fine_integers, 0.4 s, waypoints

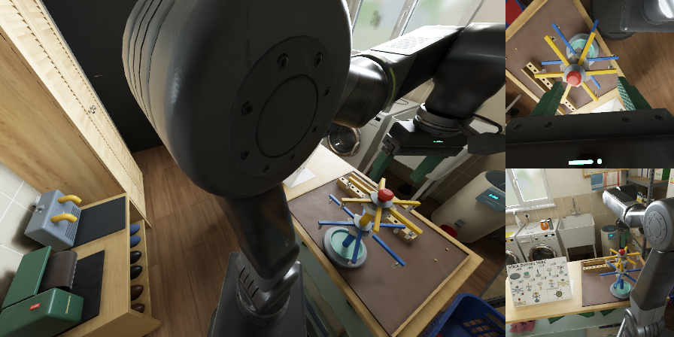R 230 -268 437, 1 -1 -100, -10 99 -1, 82. Base. Camera -88 11 712, 73 10 -68, 13 -99 0
22978,-26836,43650,-1569,31322,-90,8153,0,0,0

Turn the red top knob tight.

21667,-25337,44068,-4098,31162,-26,11000,10,-3,4
